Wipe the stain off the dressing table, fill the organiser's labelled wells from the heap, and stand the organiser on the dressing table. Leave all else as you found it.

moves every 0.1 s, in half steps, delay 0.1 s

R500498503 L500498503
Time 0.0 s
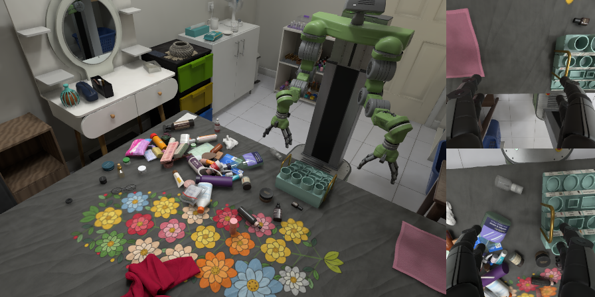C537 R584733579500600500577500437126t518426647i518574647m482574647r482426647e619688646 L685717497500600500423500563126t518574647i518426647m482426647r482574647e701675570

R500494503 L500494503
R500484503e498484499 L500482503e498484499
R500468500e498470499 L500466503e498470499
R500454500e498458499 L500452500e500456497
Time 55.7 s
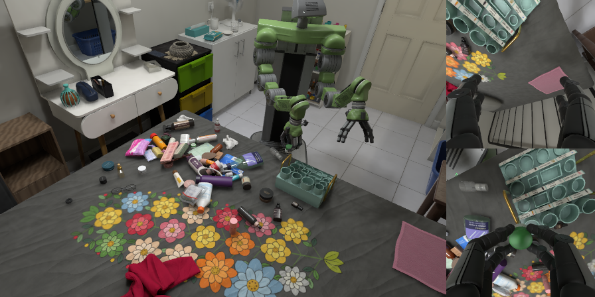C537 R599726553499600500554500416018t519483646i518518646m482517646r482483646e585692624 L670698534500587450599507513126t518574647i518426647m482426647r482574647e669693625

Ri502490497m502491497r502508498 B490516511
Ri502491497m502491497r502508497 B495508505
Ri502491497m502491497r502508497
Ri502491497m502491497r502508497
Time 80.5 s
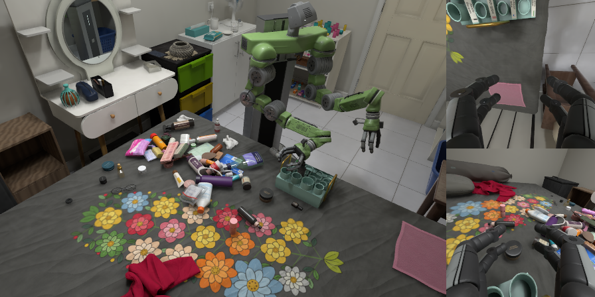C537 R584735529417536458450483585047t519468646i518531646m482532647r482468646e581705609 L690714538511593466567519572076t518550647i518457647m482457647r482543647e665696623

R396506460526532472500 L408532486505496512500t500491500i500511500m500511500r500489500
R396508463524532471500 L428524489505496509500t500492500i500505500m500505500r500495500
R395508464523530467500 L450516495505498507500t500490500i500504500m500504500r500496500
R393506466519528464500 L473508498t500495499i500508498m500508498r500492498
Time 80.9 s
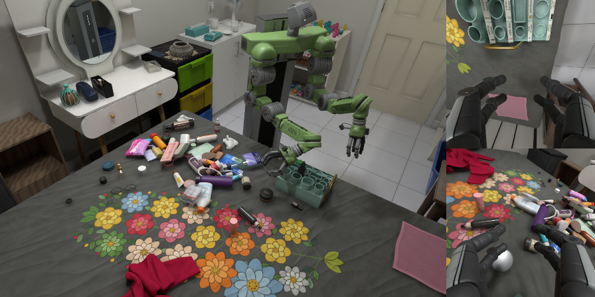C537 R562737521419558487467475591047t519468646i518531646m482532647r482468646e577701599 L673721536506595470563520575055t518539647i518468647m482468647r482532647e658696622

R392504467518528463500 Lt500479494i500533488m500533488r500467488
R392502470513526459500 Lt500497500i500499500m500499500r500501500
R392502473510524456500 Lt500499501i500491502m500491502r500509502
R390498476504522454500 Li500483505m500483505r500517505
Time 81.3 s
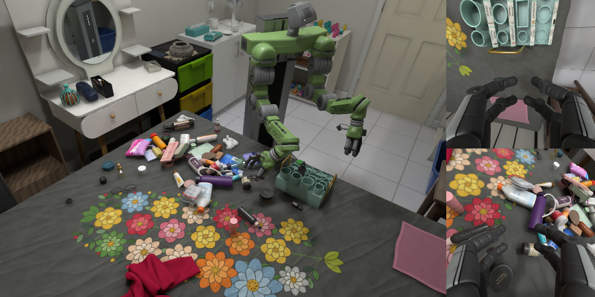C537 R540739515439579510478472593047t519468646i518531646m482532647r482468646e568697587 L671721535504596471563520575028t518527645i518482644m482482644r482518644e657696622

R389494480500522453500
R387490486493520452500
R389486496486520452500
R405484517477518452500
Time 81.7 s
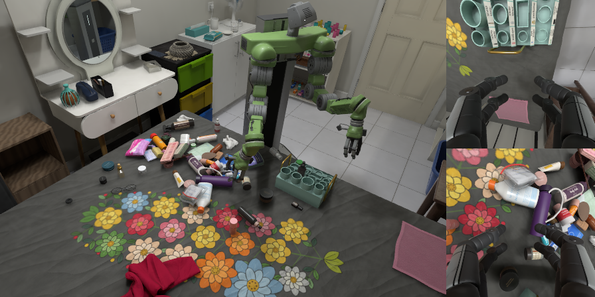C537 R514739512476596515485481597047t519468646i518531646m482532647r482468646e547691577 L671721535504596471563520575043t518530646i518470647m482470647r482530647e657696622

R429486535473514457500
R470492543477510471500
R502498538486506483500
R515500523
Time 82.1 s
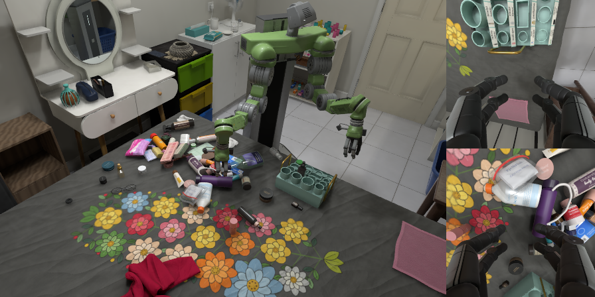C537 R506737518498600501491499600047t519468646i518531646m482532647r482468646e539693583 L670721535504596471563520575043t518530646i518470647m482470647r482530647e657696622

R508500509
R502498501500500500500
hold
hold
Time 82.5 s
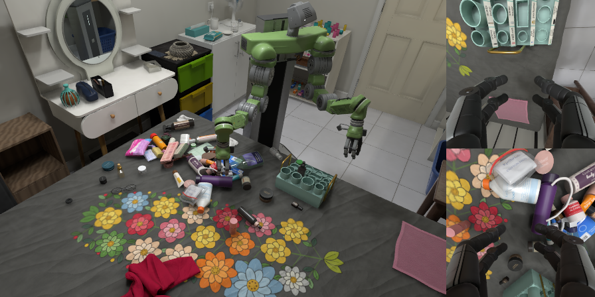C537 R508738519500600500491500600047t519468646i518531646m482532647r482468646e540695587 L671721535504596471563520575043t518530646i518470647m482470647r482530647e657696622

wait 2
L503498503
R503500503
L503498503
hold
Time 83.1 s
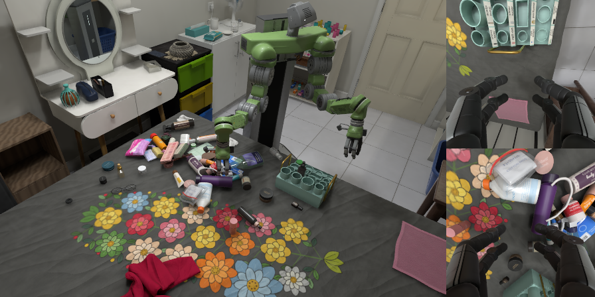C537 R508738519500600500491500600047t519468646i518531646m482532647r482468646e540695587 L671721535504596471563520575043t518530646i518470647m482470647r482530647e657696622

hold
hold
B499500498
B497501492
B493502482
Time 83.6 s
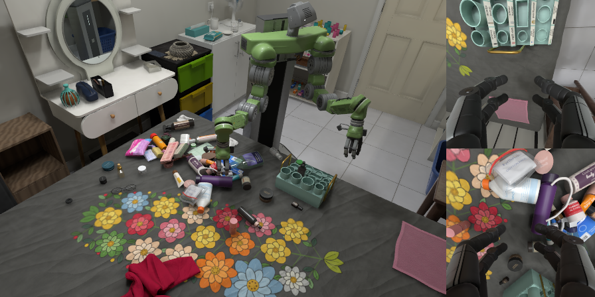C537 R507738520500600500491500600047t519468646i518531646m482532647r482468646e540695587 L671721535504596471563520575043t518530646i518470647m482470647r482530647e657696622

B490503472
B486503463
B483504455
L500500503 B480505447
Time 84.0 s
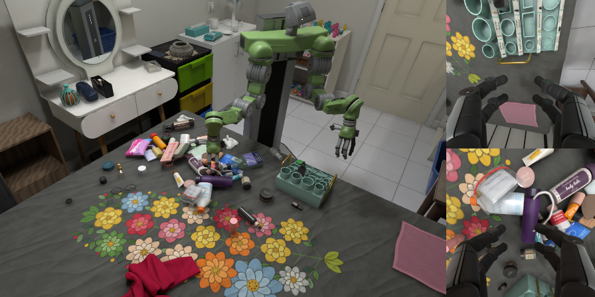C537 R492738536500600500502500600047t519468646i518531646m482532647r482468646e531695599 L655721534501596471571520568043t518530646i518470647m482470647r482530647e651696621

B478506440
B475507433
B473508427
B472508423
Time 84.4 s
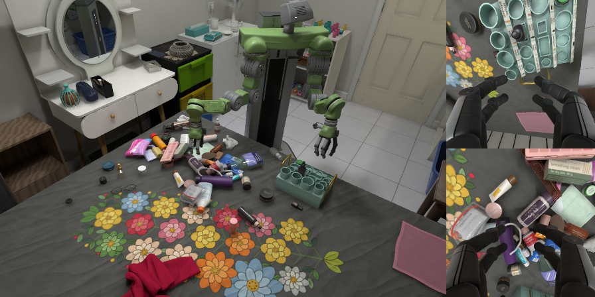C537 R467738569500600500521500598047t519468646i518531646m482532647r482468646e518695624 L628721536496596471582520553043t518530646i518470647m482470647r482530647e640696622

B471509420
B469509417
B469509415
B469509415
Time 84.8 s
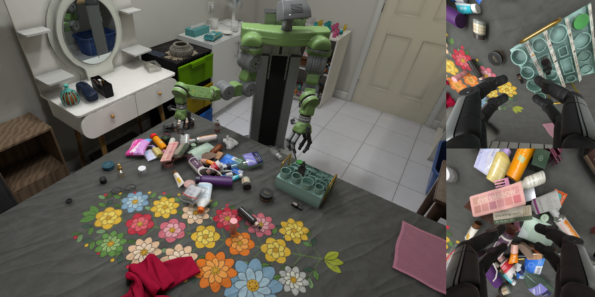C537 R447738615500600500544500590047t519468646i518531646m482532647r482468646e509695656 L595721545489596473593520532043t518530646i518470647m482470647r482530647e627696626

B469510415
B469509417
B471509420
B473508425
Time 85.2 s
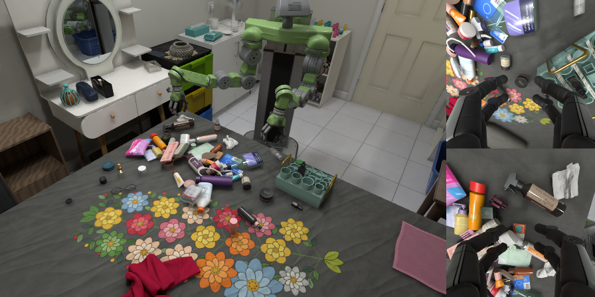C537 R438738660500600500562500579047t519468646i518531646m482532647r482468646e507695683 L568721560483596476597520512043t518530646i518470647m482470647r482530647e618696631

B474507430
B476506437
B479506443
B482505451
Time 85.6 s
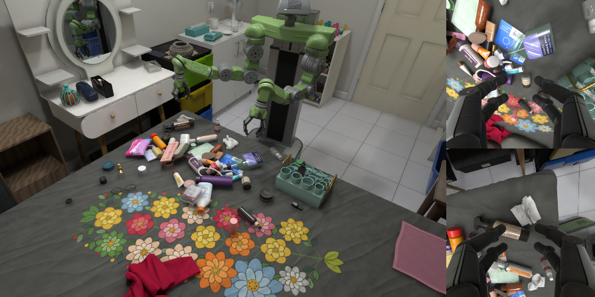C537 R439738706500600499577500564047t519468646i518531646m482532647r482468646e513695717 L544721580479596480598520490043t518530646i518470647m482470647r482530647e608696640

B485504459
B488503468
B492502477
B495501487
